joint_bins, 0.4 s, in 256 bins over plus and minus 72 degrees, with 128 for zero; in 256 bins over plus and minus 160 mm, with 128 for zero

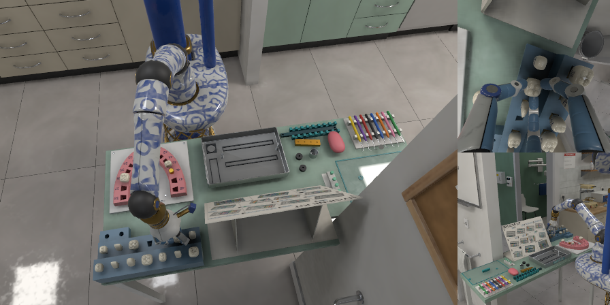R joints 11 49 -4 66 16 62 -6, 658 -88 66, 11 17 -98, 96 -26 6, 25, tips 0 -21 146, 18 11 146, -18 10 146. Torso joints 541. Base. Camera 934 15 1030, -48 11 -87, 21 98 0

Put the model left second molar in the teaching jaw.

128 125 128 124 127 135 129 19 128 128 128 128 128 128 128 128 128 128 128 128 128
